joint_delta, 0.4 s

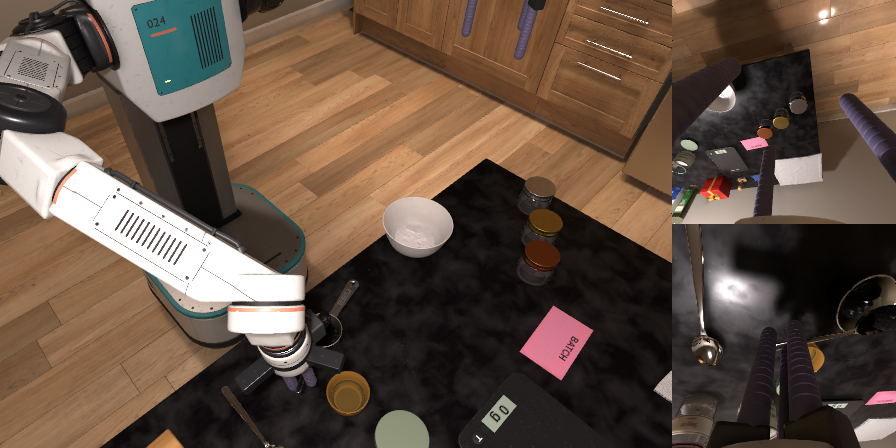R joints 105 27 54 57 -31 -84 -14, 775 -246 56, 1 13 -99, -85 53 6, 15. L joints 157 14 -4 78 16 -93 21, 631 384 341, 0 0 -100, 0 100 0, 116. Torso joints 614. Camera 1046 -423 759, -49 46 -74, 68 73 0

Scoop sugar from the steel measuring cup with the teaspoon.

R501499500501500500502494
